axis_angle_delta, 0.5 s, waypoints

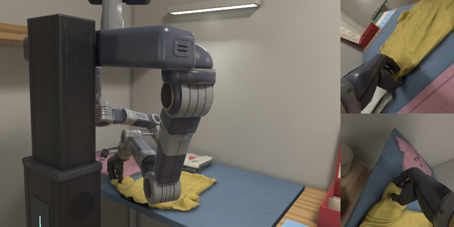R 296 278 16, 13 1 -99, 17 98 3, 30, tips 15 26 124, 21 70 125, 4 71 125, -13 68 122, -27 70 109. L 559 218 15, 6 -8 -99, 20 98 -7, 24, tips 15 -29 123, 21 -68 124, 4 -69 124, -13 -68 121, -28 -69 109. Base. Camera -479 -601 484, 78 61 -16, 62 -78 4

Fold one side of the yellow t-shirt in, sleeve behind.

right position: -0.2 -0.7 -0.5; rotation: 0.63 0.75 0.20 0.3; gripper: 0.0; thumb: 0.4 3.3 -1.1; index: -0.1 -2.0 -0.6; middle: 0.0 -1.4 -0.3; ring: 0.0 -0.7 0.0; little: 0.0 -0.6 0.0
left position: -0.1 -0.4 -0.4; rotation: -0.94 0.34 -0.03 0.4; gripper: 0.0; thumb: 0.3 -2.5 -0.7; index: -0.1 1.6 -0.4; middle: 0.0 1.1 -0.2; ring: 0.0 0.8 0.0; little: 0.0 0.7 0.0
base: 0.0 0.0 0.0
